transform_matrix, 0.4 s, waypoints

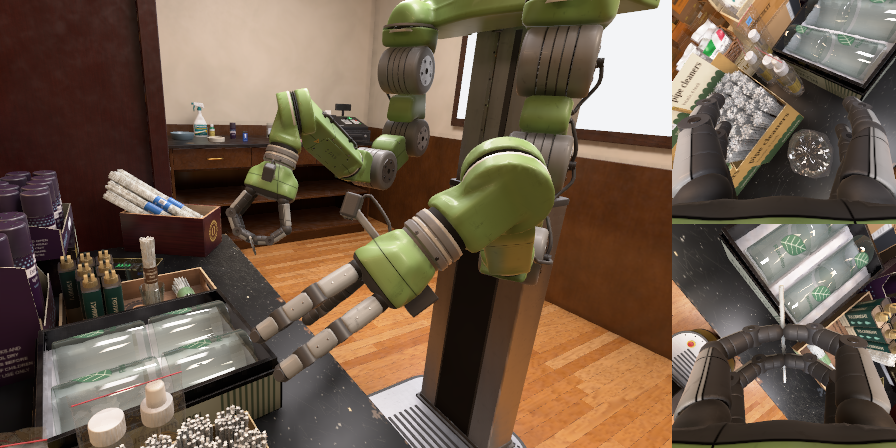R 557 -2 189, 40 17 -90, 82 -51 27, 0, tips 18 -8 130, 18 7 130, -18 6 131, -18 -6 131. L 609 317 208, 72 -28 -64, -64 -64 -43, 126, tips 18 74 147, 18 -74 147, -18 -74 147, -18 74 147. Camera 760 623 441, -49 -82 -31, -86 50 5
right matrix: 0.409 0.819 0.402 0.557 0.845 -0.506 0.174 -0.002 0.346 0.268 -0.899 0.189; gripper: 0.000; thumb: 0.018 -0.008 0.130; index: 0.018 0.007 0.130; middle: -0.018 0.006 0.131; ring: -0.018 -0.006 0.131
left matrix: 0.290 -0.636 0.716 0.609 -0.716 -0.640 -0.279 0.317 0.635 -0.431 -0.640 0.208; gripper: 0.126; thumb: 0.018 0.074 0.147; index: 0.018 -0.074 0.147; middle: -0.018 -0.074 0.147; ring: -0.018 0.074 0.147

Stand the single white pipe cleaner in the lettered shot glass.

right matrix: 0.468 0.573 0.673 0.637 0.570 -0.778 0.265 -0.124 0.675 0.260 -0.690 0.209; thumb: 0.018 -0.005 0.129; index: 0.018 0.002 0.128; middle: -0.018 0.000 0.128; ring: -0.018 -0.001 0.128
left matrix: 0.290 -0.635 0.715 0.609 -0.716 -0.640 -0.278 0.317 0.634 -0.432 -0.641 0.208
